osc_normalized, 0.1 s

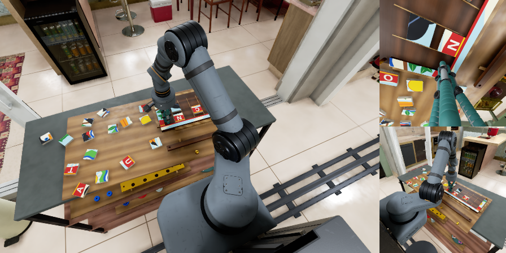R 545 32 42, 1 0 -100, -50 -86 0, 3. Base. Camera 6 141 767, 52 -22 -82, -39 -92 0

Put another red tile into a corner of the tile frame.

[-0.006, 0.043, 0.055, 0.007, -0.003, 0.007, 0.90, 0.000, 0.000, 0.000]
